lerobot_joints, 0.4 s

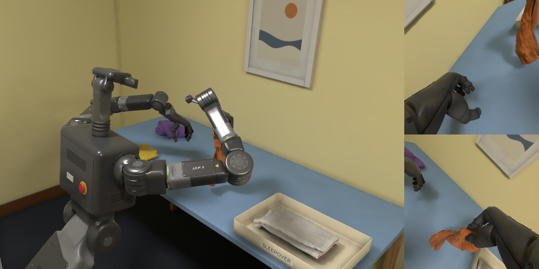R joints 102 42 -58 111 -109 98 -129, 502 -146 1087, 8 1 -100, 98 19 8, 2, tips 14 36 126, 22 52 126, 4 54 126, -13 47 121, -28 49 109. L joints 99 45 -78 107 72 -73 39, 536 130 962, -1 0 -100, -91 42 0, 44, tips 15 -17 124, 21 -76 125, 4 -76 125, -13 -76 122, -28 -79 110. Torso joints 209. Base. Camera -576 -1152 1721, 64 66 -40, 73 -69 3
{"right_j1.pos": 102.1, "right_j2.pos": 41.6, "right_j3.pos": -58.2, "right_j4.pos": 110.9, "right_j5.pos": -109.3, "right_j6.pos": 97.9, "right_j7.pos": -128.6, "right_grip.pos": 2, "right_thumb_x.pos": 14.4, "right_thumb_y.pos": 36.4, "right_thumb_z.pos": 125.9, "right_index_x.pos": 22.1, "right_index_y.pos": 52.1, "right_index_z.pos": 126.2, "right_middle_x.pos": 4.3, "right_middle_y.pos": 53.9, "right_middle_z.pos": 126.4, "right_ring_x.pos": -12.8, "right_ring_y.pos": 46.9, "right_ring_z.pos": 121.3, "right_little_x.pos": -27.9, "right_little_y.pos": 49.1, "right_little_z.pos": 109.5, "left_j1.pos": 98.8, "left_j2.pos": 44.8, "left_j3.pos": -78.0, "left_j4.pos": 106.8, "left_j5.pos": 72.4, "left_j6.pos": -72.7, "left_j7.pos": 38.7, "left_grip.pos": 46, "left_thumb_x.pos": 14.9, "left_thumb_y.pos": -17.4, "left_thumb_z.pos": 124.4, "left_index_x.pos": 21.1, "left_index_y.pos": -76.0, "left_index_z.pos": 125.5, "left_middle_x.pos": 4.1, "left_middle_y.pos": -76.4, "left_middle_z.pos": 125.4, "left_ring_x.pos": -12.9, "left_ring_y.pos": -76.3, "left_ring_z.pos": 121.5, "left_little_x.pos": -27.7, "left_little_y.pos": -78.6, "left_little_z.pos": 109.5, "t1.pos": 208.5, "forward.pos": 0.0, "left.pos": 0.0, "turn_left.pos": 0.0}

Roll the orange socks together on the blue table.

{"right_j1.pos": 102.0, "right_j2.pos": 49.1, "right_j3.pos": -55.4, "right_j4.pos": 117.2, "right_j5.pos": -104.1, "right_j6.pos": 101.1, "right_j7.pos": -127.2, "right_grip.pos": 0, "right_thumb_x.pos": 19.6, "right_thumb_y.pos": 74.3, "right_thumb_z.pos": 108.2, "right_index_x.pos": 19.1, "right_index_y.pos": 33.0, "right_index_z.pos": 117.8, "right_middle_x.pos": 4.7, "right_middle_y.pos": 42.8, "right_middle_z.pos": 120.8, "right_ring_x.pos": -12.7, "right_ring_y.pos": 46.7, "right_ring_z.pos": 121.2, "right_little_x.pos": -27.8, "right_little_y.pos": 49.9, "right_little_z.pos": 109.4, "left_j1.pos": 98.8, "left_j2.pos": 44.7, "left_j3.pos": -78.0, "left_j4.pos": 106.7, "left_j5.pos": 72.4, "left_j6.pos": -72.7, "left_j7.pos": 38.6, "left_grip.pos": 46, "left_thumb_x.pos": 15.1, "left_thumb_y.pos": -16.9, "left_thumb_z.pos": 124.3, "left_index_x.pos": 21.1, "left_index_y.pos": -76.2, "left_index_z.pos": 125.5, "left_middle_x.pos": 4.1, "left_middle_y.pos": -76.0, "left_middle_z.pos": 125.2, "left_ring_x.pos": -12.9, "left_ring_y.pos": -76.4, "left_ring_z.pos": 121.5, "left_little_x.pos": -27.6, "left_little_y.pos": -78.7, "left_little_z.pos": 109.5, "t1.pos": 208.6, "forward.pos": 0.1, "left.pos": 0.0, "turn_left.pos": 0.0}
